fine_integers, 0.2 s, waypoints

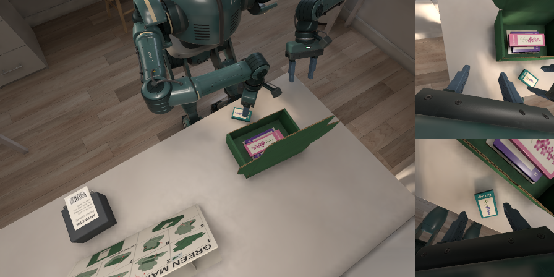R 387 0 77, 1 0 -100, 75 -66 1, 74. L 411 189 164, 48 -13 -87, -25 -97 0, 60. Base. Camera 772 -330 836, -39 16 -91, 43 90 -2
38669,-31,7746,28569,12894,62,7424,41099,18864,16448,29499,-3772,7869,5988,0,0,0

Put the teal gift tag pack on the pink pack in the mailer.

38545,-286,7008,28581,12906,75,7425,41096,18859,16445,29500,-3770,7868,5988,2,5,3
